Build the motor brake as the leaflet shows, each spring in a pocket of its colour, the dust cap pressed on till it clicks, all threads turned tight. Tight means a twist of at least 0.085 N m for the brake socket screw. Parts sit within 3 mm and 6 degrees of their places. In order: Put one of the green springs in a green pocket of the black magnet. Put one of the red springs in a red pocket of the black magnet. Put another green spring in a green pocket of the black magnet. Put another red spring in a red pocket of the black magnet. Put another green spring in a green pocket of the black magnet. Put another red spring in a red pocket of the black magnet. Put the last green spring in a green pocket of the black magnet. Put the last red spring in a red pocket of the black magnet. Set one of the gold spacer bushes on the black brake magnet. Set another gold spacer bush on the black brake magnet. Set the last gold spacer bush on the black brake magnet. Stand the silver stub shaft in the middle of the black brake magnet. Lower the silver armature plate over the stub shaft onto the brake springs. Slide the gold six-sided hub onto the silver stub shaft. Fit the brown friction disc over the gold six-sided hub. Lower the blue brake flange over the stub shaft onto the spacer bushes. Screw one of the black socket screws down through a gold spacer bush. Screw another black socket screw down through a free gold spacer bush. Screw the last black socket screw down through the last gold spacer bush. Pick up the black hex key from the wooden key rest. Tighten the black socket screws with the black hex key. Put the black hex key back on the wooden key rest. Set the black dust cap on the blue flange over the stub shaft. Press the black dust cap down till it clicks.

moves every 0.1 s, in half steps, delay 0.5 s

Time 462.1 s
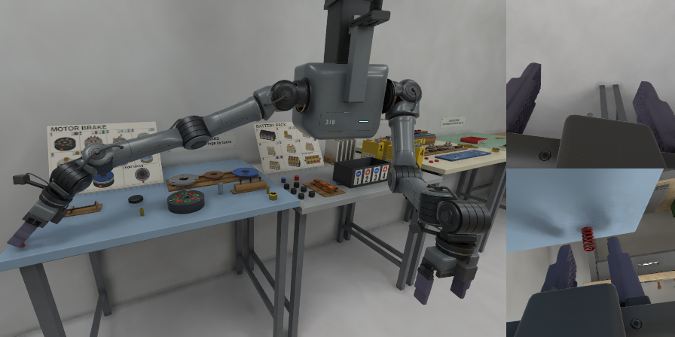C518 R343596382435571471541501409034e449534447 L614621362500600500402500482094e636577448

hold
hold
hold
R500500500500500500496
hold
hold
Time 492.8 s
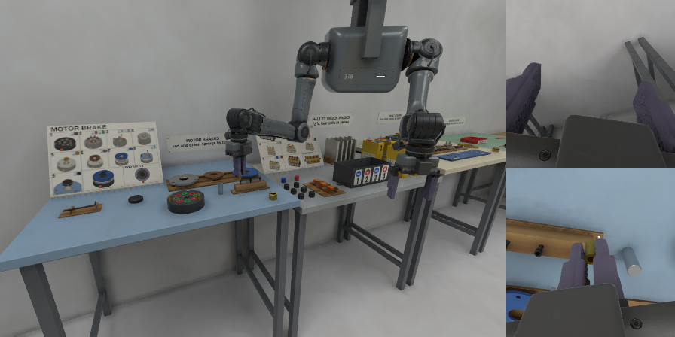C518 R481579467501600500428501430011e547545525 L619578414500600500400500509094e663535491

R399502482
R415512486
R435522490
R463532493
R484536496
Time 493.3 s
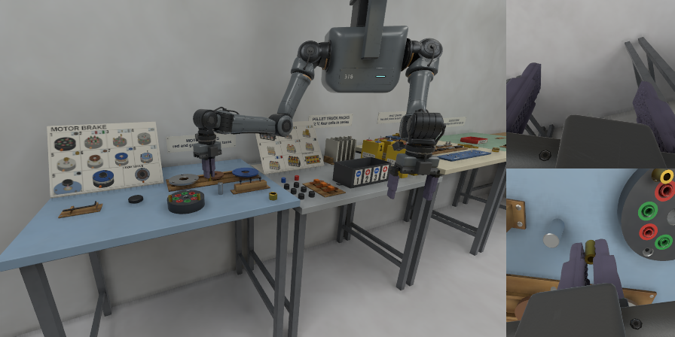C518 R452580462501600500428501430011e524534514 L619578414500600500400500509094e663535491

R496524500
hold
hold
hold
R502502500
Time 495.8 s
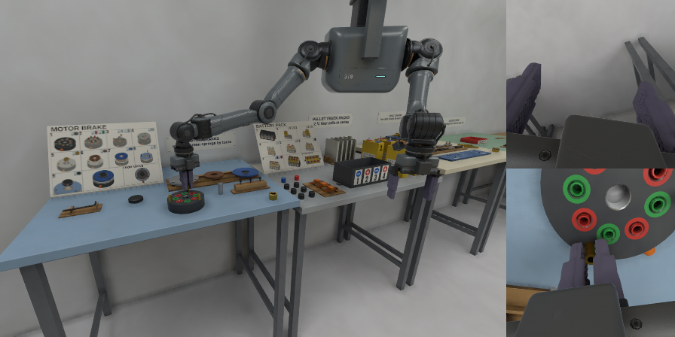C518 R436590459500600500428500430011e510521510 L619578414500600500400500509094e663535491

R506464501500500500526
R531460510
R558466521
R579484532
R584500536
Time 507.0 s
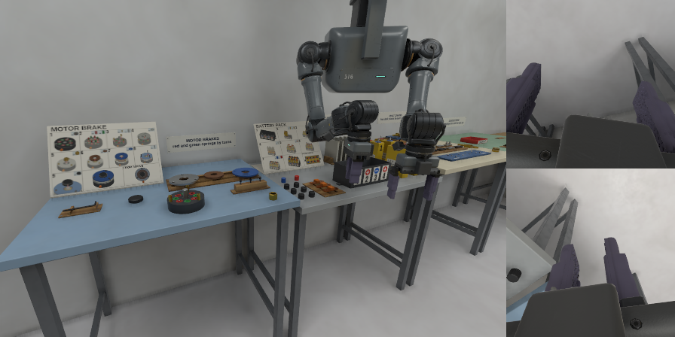C518 R581571430499600500495500400028e573543515 L619578413500600500400500509094e663535491

B506498480
B509498472
B511497465
B513497459
B515496453
B517495447
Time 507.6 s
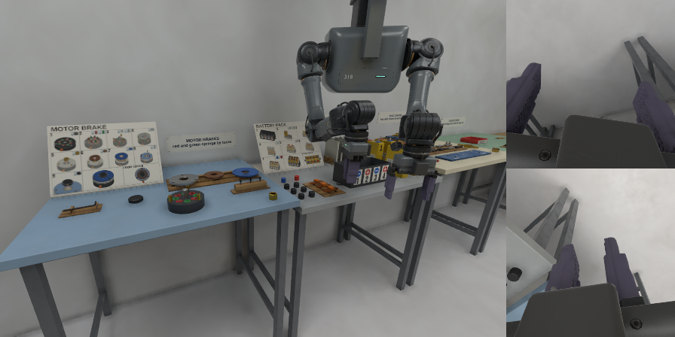C518 R577571430499600500491500400028e572543516 L614578412500600500401500512094e661535488

B519495441
B520495436
B521494432
R500500500 B522493429
B524493425
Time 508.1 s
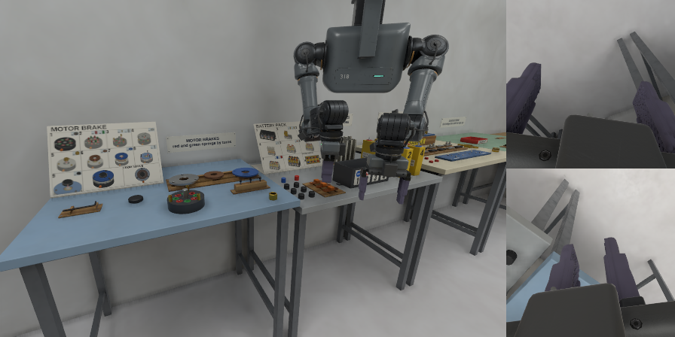C518 R555571432500600500475500403028e564543517 L588578409500600500404500529094e647535476

B525493422
B525493420
B525492419
R500500502500500500500 B525492419
B525492419
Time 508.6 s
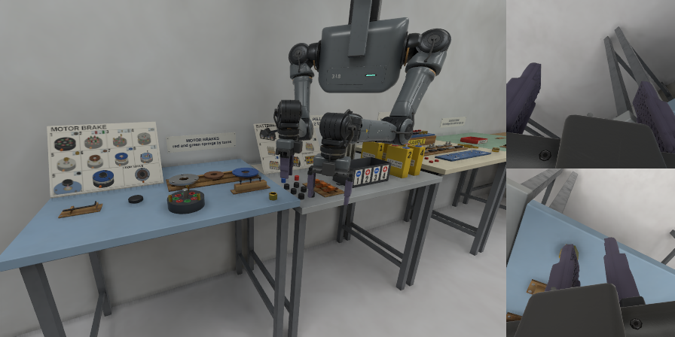C518 R521571444500600500450500414028e553543523 L547578412500600500415500553094e622535461

B525493419
B525493420
B525493423
B524493426
B522493429
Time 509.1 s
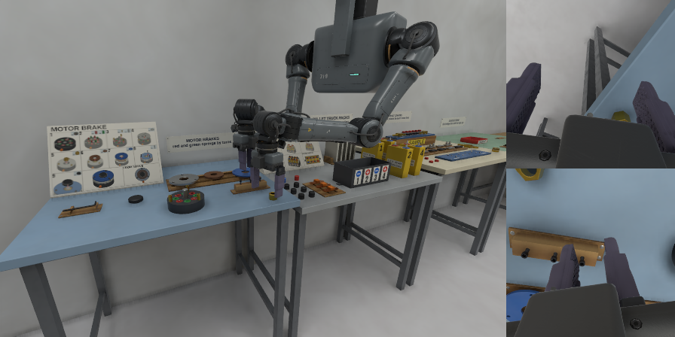C518 R487570467500600500425500434028e543543533 L502578429500600500436500577094e589535452

B521494433
B520495438
B518495442
B516495448
B514496454
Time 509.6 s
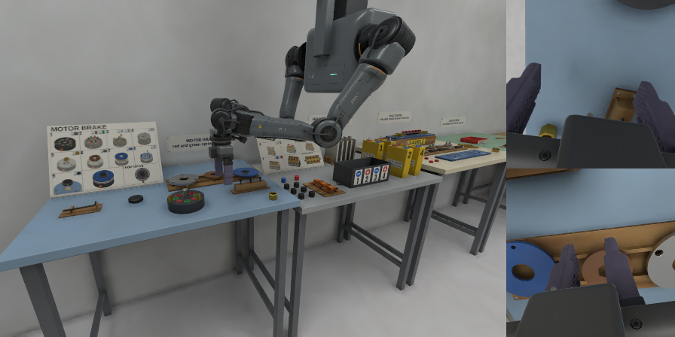C518 R464570498500600500409500458028e536543545 L467578457500600500461500592094e556535454

B513497460
B511498467
B508498474
B506498481
B504499488
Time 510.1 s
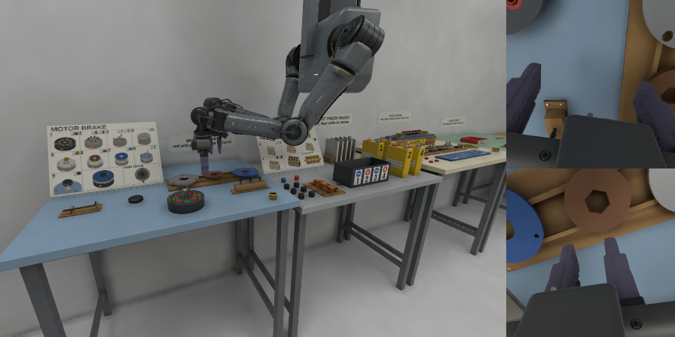C518 R453570525500600500402500479028e534543555 L447578484500600500482500598094e534535462

hold
hold
hold
hold
hold
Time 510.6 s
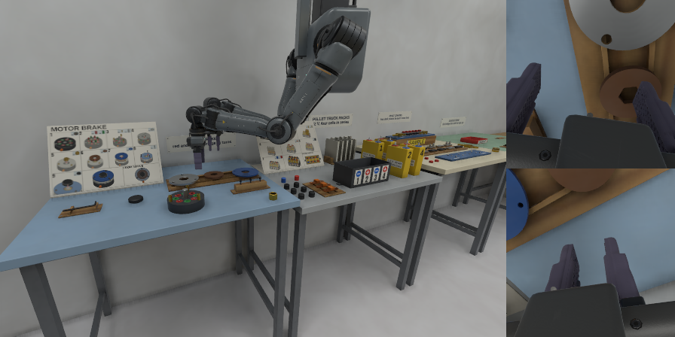C518 R450571537500600500401500488028e533543559 L441578497500600500491500600094e525535466

hold
hold
R485504504498498504540 L486504478505508513500
R469510508495496507540 L471508456507520525500
R451518508493496511540 L461514439508534531500
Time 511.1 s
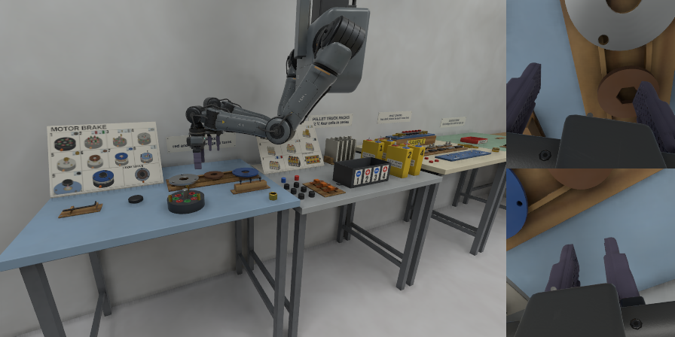C518 R450571536500600500401500488028e533543559 L441578497500600500491500600094e525535466

R435522508490494513540 L453516438508546533500
R427526505490492513540 L458516449501554528500
R428528495491492511538 L466514464494560519500
R432530480493490505500 L474514479491562509500
R438530466496490500500 L481514490488562503500
R445528455497492494500 L488512501486562496500
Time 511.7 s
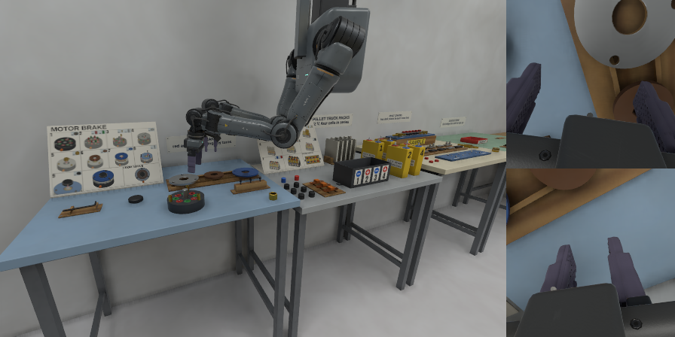C518 R442574538494600496401493485049e529541560 L434581486482598507512495599094e532539464

R454526448497492490500 L495512507487560492500
R463524443499492488500 L496510514489560489500
R472520444501492488500 L498510514490558487500
R483514456501494490500 L501506512493546489500
R491510471501496492500 L503506508495532491500
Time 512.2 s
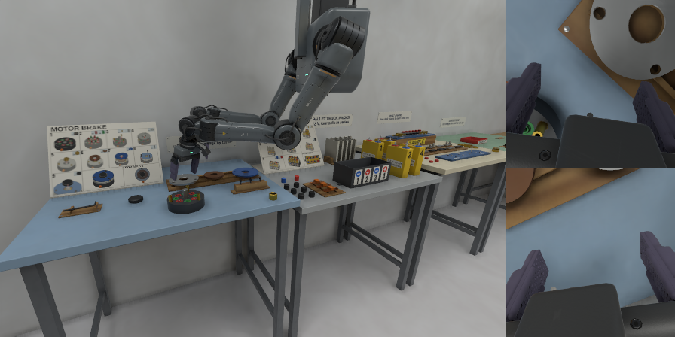C518 R423582533491599489403488477094e514534559 L426585479478596514565504576094e527537462

R497506488 L503504506499516494500
L500500502500504498500
hold
hold
hold
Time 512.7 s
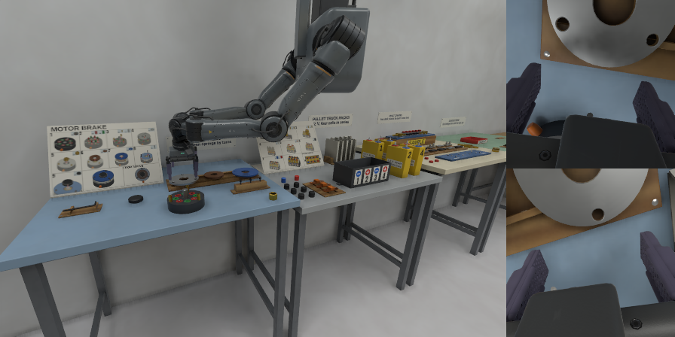C518 R415587519503599488404499471094e497519554 L426587482494599512594501533094e516529462

L500500500
R498510498500500500488 L500510500500500500488
R498528496 L500528502
R498536496 L498536502
R500536496 L498536504500498500500
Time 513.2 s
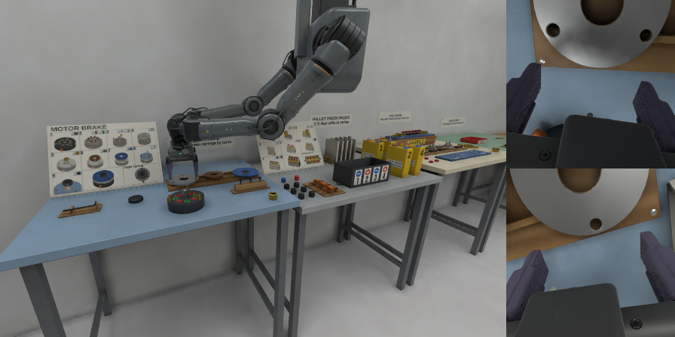C518 R415588518504599488404500470094e497519554 L426588483496599512596500529094e515529462

R500530496 L498530504500498500489
R500522496500500500491 L500524504
R501514494 L497516506
R501506492 L497506506
R501500492 L497500508
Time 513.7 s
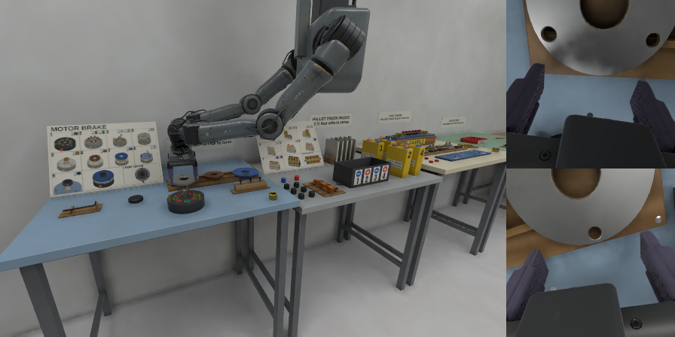C518 R415595517504599489404500470086e494515553 L426595483497599512595500530082e514528461

R501498490 L497498510
R504500486 L495498511500500502500
R504500484 L494498515
R504500482 L494498517
hold
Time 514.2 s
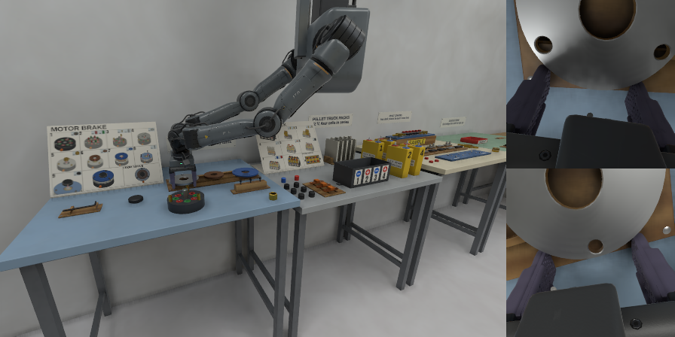C518 R415598516504599489404500470077e492512552 L425599484497599511595499530077e513526461

hold
hold
R504482482 L496480518
R504464482 L494464517
R502454482 L494452517
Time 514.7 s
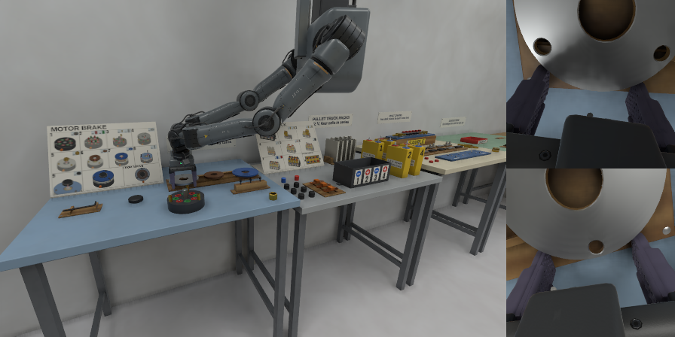C518 R415598516504599490405501470078e492511552 L425599484498599510595499530078e512526461

R502450482 L492446517
R502448482 L492444517
R504450482 L494446517
R502450482 L494446517
R502452482 L494448517
R502456482 L492452517
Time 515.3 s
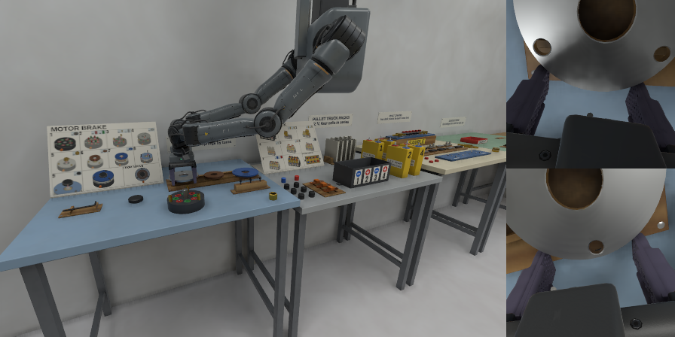C518 R415591516504599491405501470078e496517553 L425592484497600509595500530078e514527462

R502460482 L494458517
R504474482 L494472517
L494486517
hold
hold
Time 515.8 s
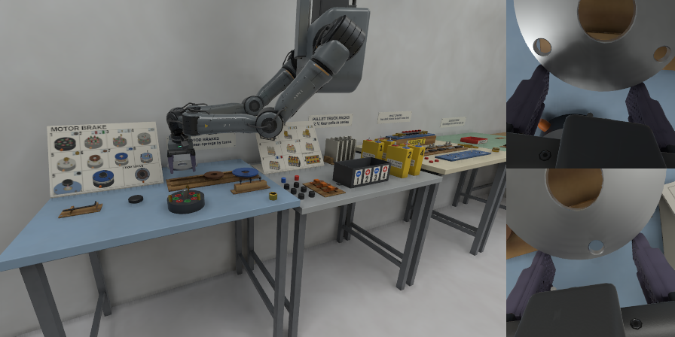C518 R415579516503600491405501470078e498518552 L425579484497600509595500530078e514527465

hold
B500501500
B499502500
R502496482 B498503500
L494492517 B498505501
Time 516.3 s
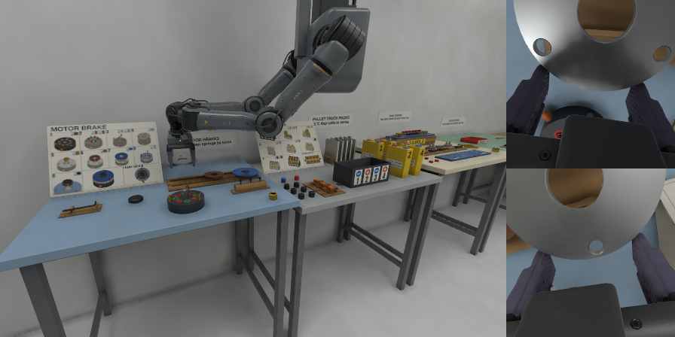C518 R415575516504600491404501470078e498519551 L425576484498600509595500530078e514527465

B498507501
B498508501
B497508501
B497508500
B497509500
B497510501
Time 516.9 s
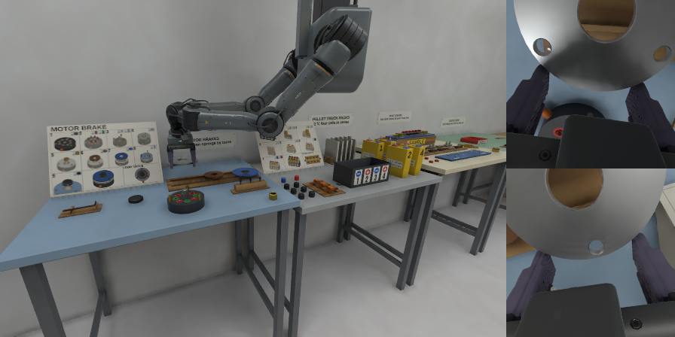C518 R416575514504599491405501470078e499518549 L426576482498600509595500530078e515527463

B497509501
B497509501
B497509501
B497508501
B498506500
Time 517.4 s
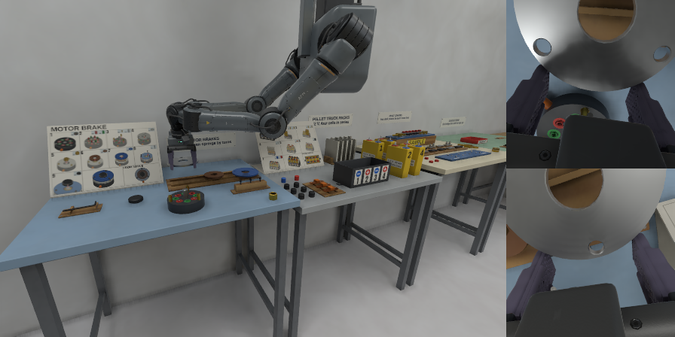C518 R418575508504600491405501470078e501518544 L429576477497600509595500530078e517527458

B498505500
B498504500
B499503500
hold
B498505501
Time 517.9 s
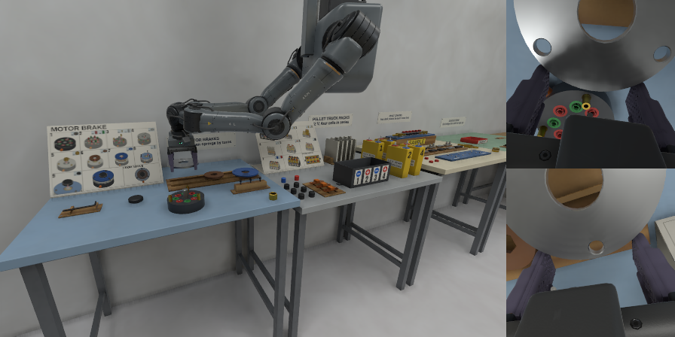C518 R421575503504599491405501470078e503518540 L431576472498600509595500530078e519527454

B494516502
B490530503
B486542503
B483550504
B482552504
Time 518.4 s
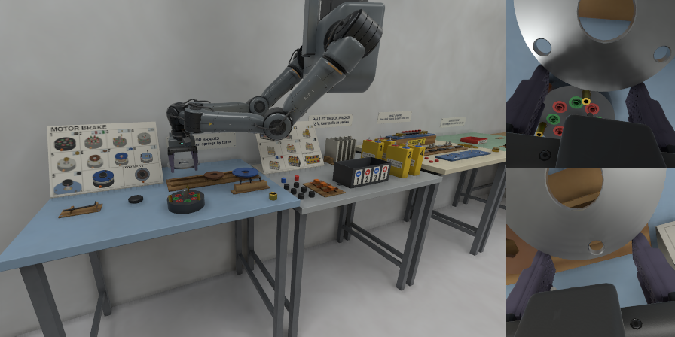C518 R421575502504600491405501470078e504518538 L431575471497600509595500531078e520527452

B483548504
B486540504
B490528503
B495513501
hold
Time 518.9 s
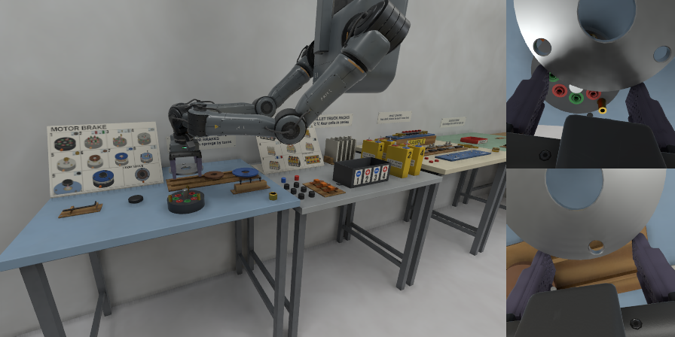C518 R432575477504599491405501468078e513518515 L442576446497600509595500532078e531527429

hold
hold
hold
hold
hold
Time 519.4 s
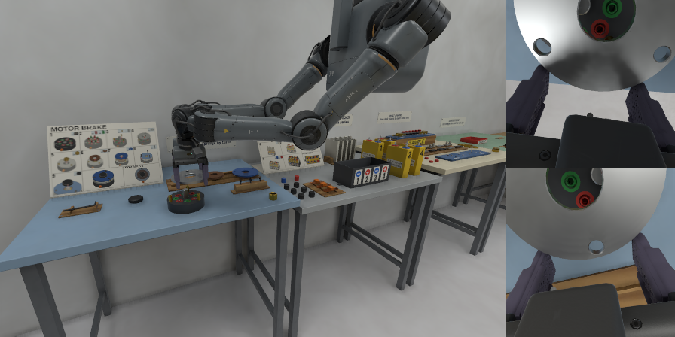C518 R438575463504600491405501468078e519518501 L449576432497600509595500533078e538527416

R502498482494506499500 L486494514506506503500
R503500478494514499500 L479498510506514503500
R503504476496522500500 L471500505506522503500
R503506474496528502500 L467502504506528503500
R501508472494530501500 L465508504506530503500
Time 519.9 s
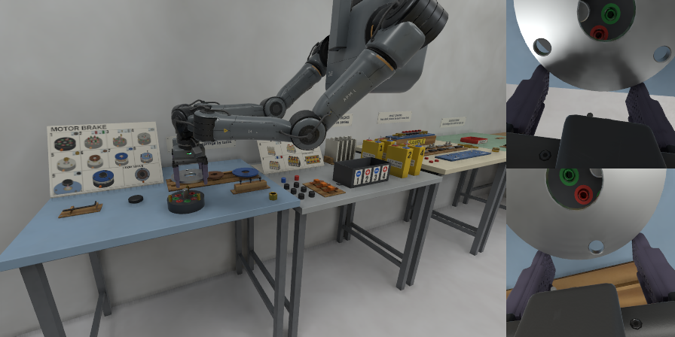C518 R437575464504600491405501468078e519518502 L448576433497600509595500533078e537527416

R501512472494528501500 L467512506506528503500
R499518476496520502500 L477518509504520502500
R500520480496510502500 L488522515504510500500
R500510482 L496514518
hold
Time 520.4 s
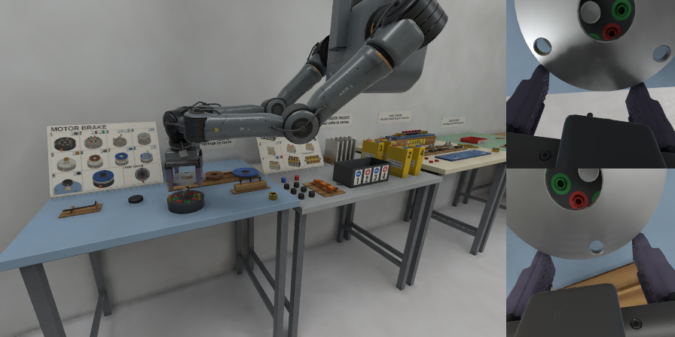C518 R438578462502599490401501488079e520520501 L442578429499599510599499512078e530520412

hold
hold
R498492484
R498494484 L498498518
R498500484 L498506518506500503500
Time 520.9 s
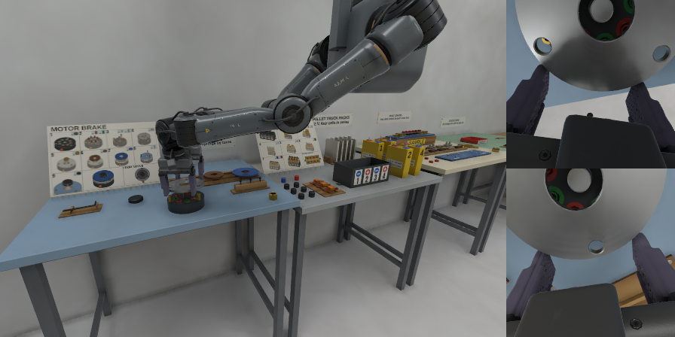C518 R438583461501600490400501498079e521520501 L439583428501600510600499503078e525515410

R498506484 L496514518
R498512482494502501500 L496518518506502503500
R496512481494502503500 L494516517503502504500
R496514483 L496518520
R498516484 L498520520
R498516484 L498520520
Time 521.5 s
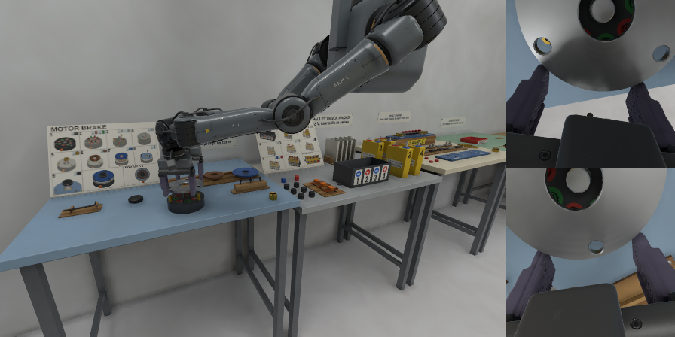C518 R438584461501600490400500497079e521520501 L439584428500599510600500503079e525515409

R498512482 L496516518
R498508484 L498510518
R498504484 L498506518
R498500484
hold
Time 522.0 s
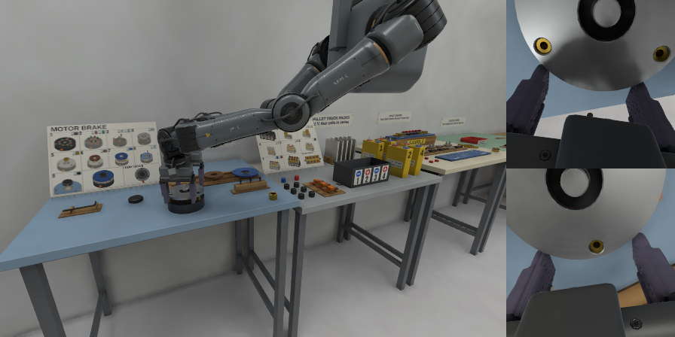C518 R438590461500599490400500498079e520519502 L439591428499600509600501503079e524513409

hold
R499498492 L499500510
R498498498496500502503 L500500502506500501503
R498498502 L500498498
R499492506 L501494494
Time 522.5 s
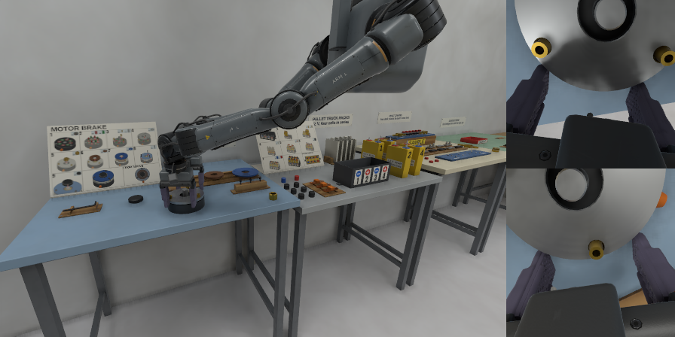C518 R438593461500599489400499498079e519519502 L439593428499600510600501502079e523512409

R499472506 L501482494
R505456505500500500474 L500468498
R529450512502498500500 L500452502
R558456523504496498500 L500442502
R581476534504494498500 L502450500
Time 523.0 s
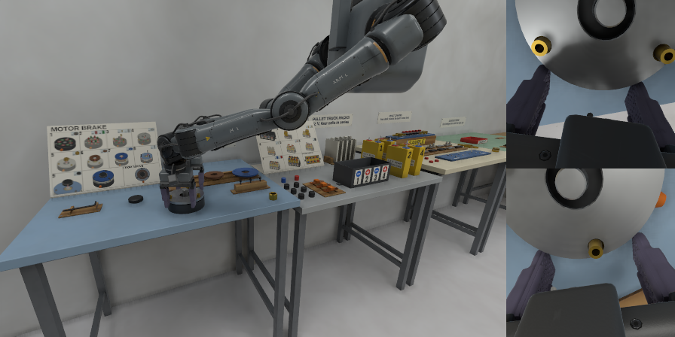C518 R438592462499599488400499498082e520520502 L439593427498599512600501502081e524513408

R592494537506494499500 L502466498
R599504532506494499500 L500484500
R602504520504492498500 L500496500
R604502506504492498500
R603502496506494499500
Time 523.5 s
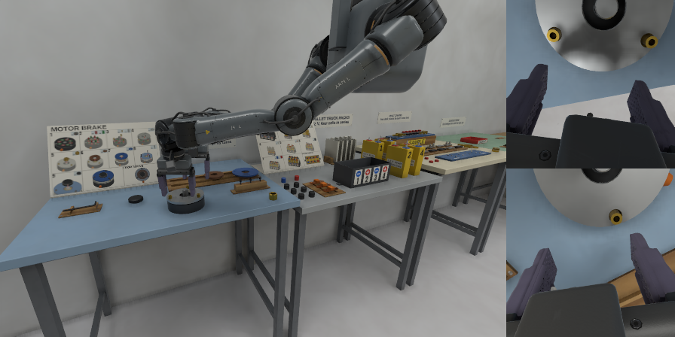C518 R449581467499599490400498495061e533532504 L439580427498599512600502503082e526516409

R602504488506494499500
R603504482504494498500
R602502474504494498500e568514524
R598502469e559510527
R596502469502496498500
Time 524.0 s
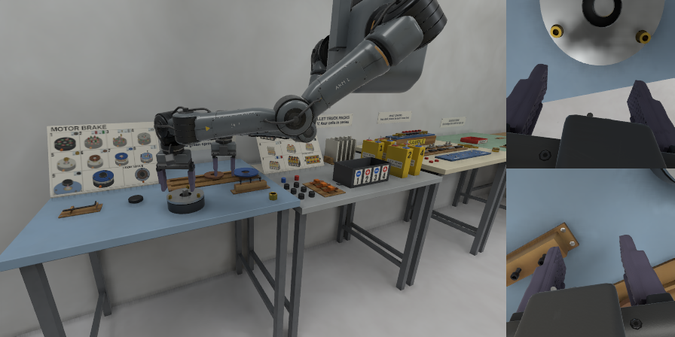C518 R476581471499600495401498489056e558543508 L439578427499599512600501502082e526516409

R596504469504494498500
R582510474
R563520481502498498500
R538528488500498498500
R517532494
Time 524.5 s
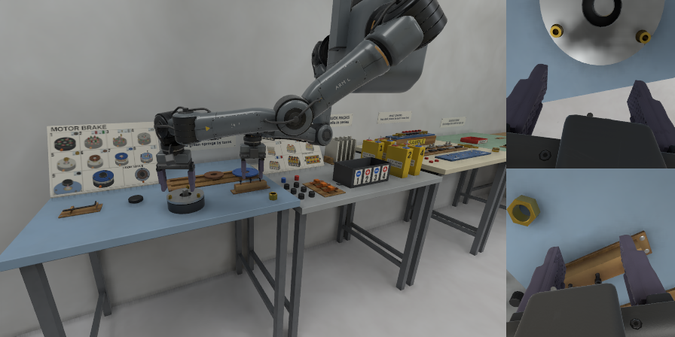C518 R504582464499600498401499485056e576547515 L439578427498599512600501502082e526516409

R506520497
hold
hold
hold
R498516500
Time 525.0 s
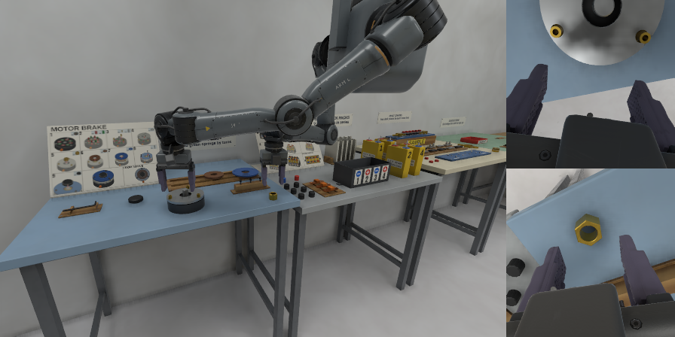C518 R519587460500600500402500482056e582548522 L439578427498599512600501503082e526516409

R498532500
R498534502
R498530502
R500526500
R500520500
R500510500
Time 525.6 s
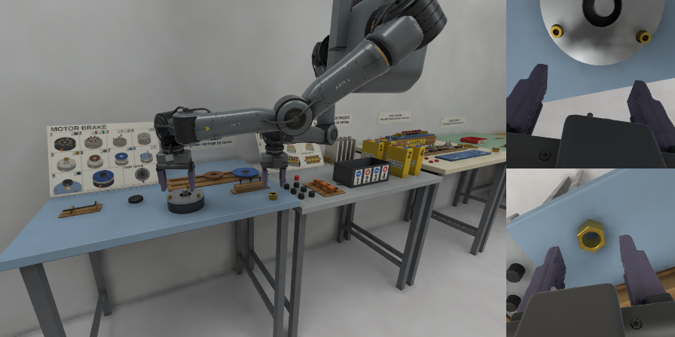C518 R519591460500600500402500482056e582548523 L439578427498599512600501503082e526516409

R500504500
hold
R500500500502500500464
hold
R498500500500500500500
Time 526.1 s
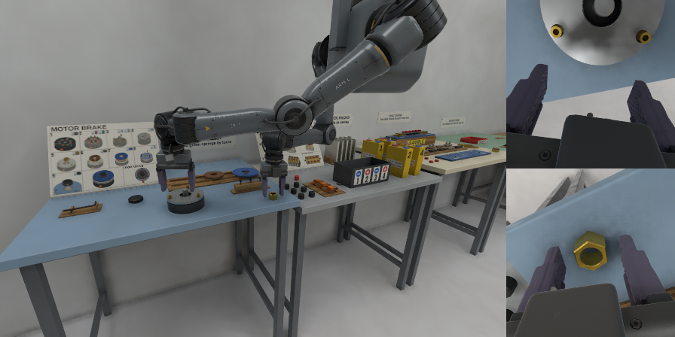C518 R519598460500600500402500482056e581548524 L439578427498599512600501503082e526516409

R500500500
hold
hold
hold
hold
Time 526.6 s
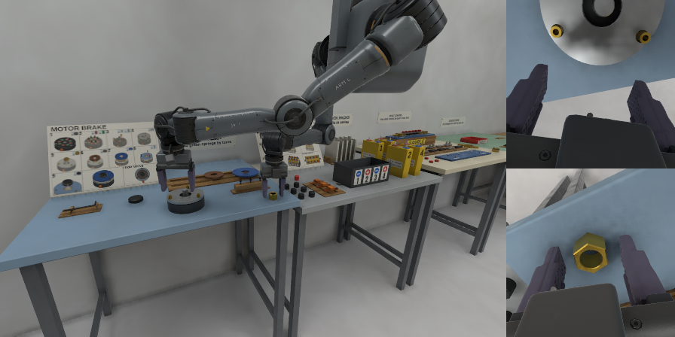C518 R519598460500600501402500482044e581548524 L439578427498599512600501503082e526516409

R500480500
R500462500
R498448498
R498440500
R500436500
R500440500
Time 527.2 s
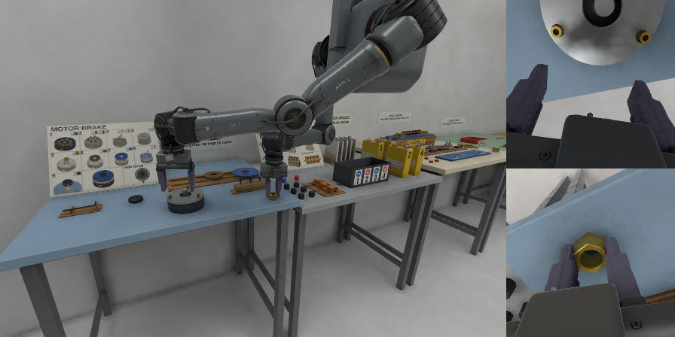C518 R519596460500600500402500482030e581548524 L439578427498599512600501503082e526516409

R500450500
R500462500
R500480500
hold
hold
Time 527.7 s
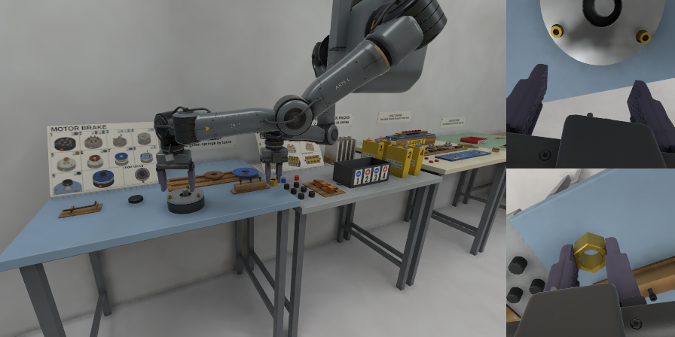C518 R519580460500600500402500482030e583547519 L439578427498599512600501503082e526516409

B500500501
B500500510
B500500527
B500500544
R500498496 B500500555
B500500559
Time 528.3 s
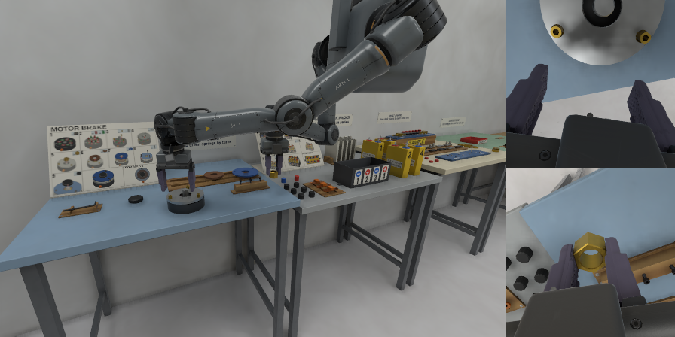C518 R519575460500600500402500482030e582547517 L439578427498599512600501503082e526516409

B500500556
B500500546
B500500529
R500500502 B500500511
hold
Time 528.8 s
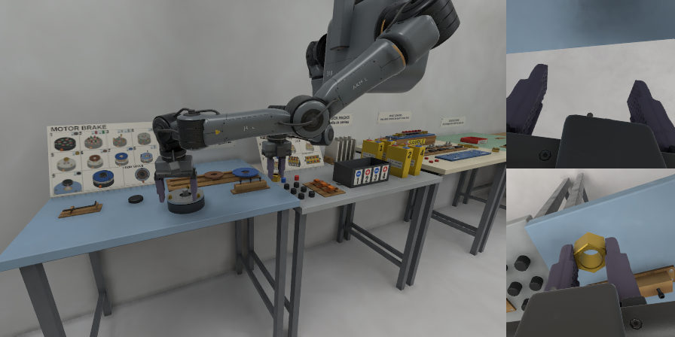C518 R521575447500600501406500466030e574547514 L448578401496599512598501519082e537516399

hold
hold
hold
R478500501500502500500 L500500500
R449500504500506500500
